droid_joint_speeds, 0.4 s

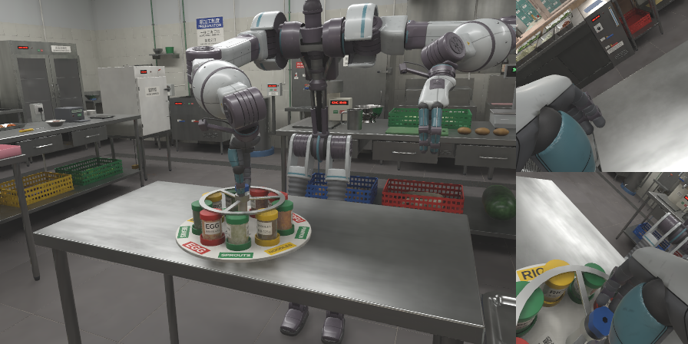R joints 93 8 -96 53 101 -111 -155, 725 -23 134, 0 0 -100, -93 -38 -1, 51, tips 21 22 153, 30 93 154, 6 94 154. L joints 62 87 -58 123 57 -54 45, 579 440 249, 1 0 -100, -100 0 -1, 75, tips 21 -11 153, 30 -105 155, 6 -106 155. Torso joints 539. Base. Camera 1666 423 445, -89 -37 -25, -38 92 -3

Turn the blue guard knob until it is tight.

[0.00, 0.00, 0.00, -0.01, 0.00, 0.00, 0.00, 0.73, 0.000, 0.028, 0.000, 0.000, -0.028, 0.000, 0.000, -0.029, 0.000, 0.00, 0.00, 0.00, 0.00, 0.00, 0.00, 0.00, 0.37, 0.000, 0.000, 0.000, 0.000, 0.000, 0.000, 0.000, 0.000, 0.000, 0.000, 0.000, 0.000, 0.000]
